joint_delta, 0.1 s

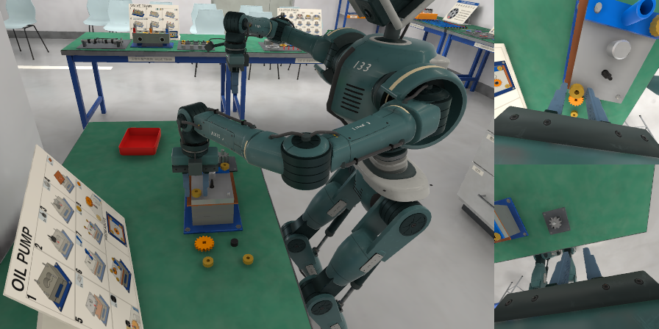R joints 100 64 -85 116 -79 101 -127, 392 -277 260, -1 0 -100, 0 -100 0, 26. L joints 81 25 -87 79 82 -87 -37, 532 110 115, 1 0 -100, -100 2 -1, 35. Torso joints 385. Base. Camera 526 830 638, -15 -84 -52, -99 14 4

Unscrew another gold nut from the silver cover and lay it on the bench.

L499501499498503503218500 B500500500
